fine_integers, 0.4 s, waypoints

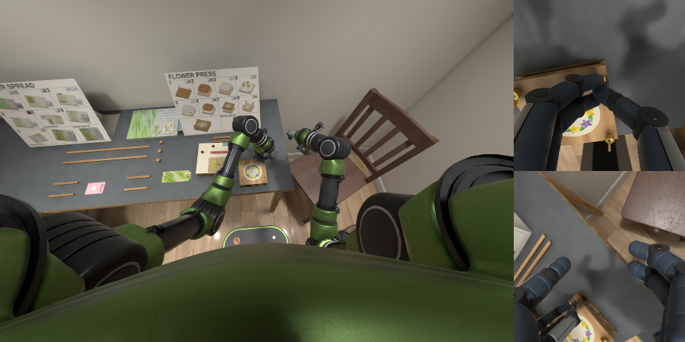R 498 -220 142, 45 0 -90, -61 -73 -30, 60, tips 0 -39 145, 12 38 146, -12 37 147. L 476 -67 63, -1 0 -100, -27 -96 0, 0, tips 0 2 144, 12 -6 146, -12 -4 146. Base. Camera 93 -6 781, 41 -3 -91, -9 -100 0
49772,-22032,14212,-27031,10651,-6348,5977,0,-3916,14517,1152,3797,14644,-1151,3745,14685,47624,-6746,6287,31104,-4209,-81,0,0,170,14423,1152,-606,14569,-1151,-411,14606,0,0,0

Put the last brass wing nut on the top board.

49733,-22016,14237,-27030,10651,-6349,6036,0,-3943,14519,1152,3833,14647,-1151,3782,14688,47268,-6636,6015,31105,-4210,-84,0,0,-183,14269,1151,-256,14468,-1152,-62,14407,8,4,-1
